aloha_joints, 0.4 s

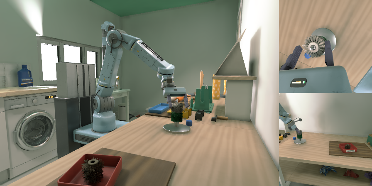R joints 25 17 32 117 -74 55 -93, 530 -87 939, 31 -48 -82, -83 -55 1, 68. Torso joints 386. Camera 748 -856 1091, -45 89 -12, 89 45 0
[0.442, 0.290, 0.551, 2.035, -1.283, 0.956, -1.624, 0.95, 0.386]

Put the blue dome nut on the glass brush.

[0.467, 0.220, 0.633, 1.934, -1.033, 1.057, -1.951, 0.74, 0.386]
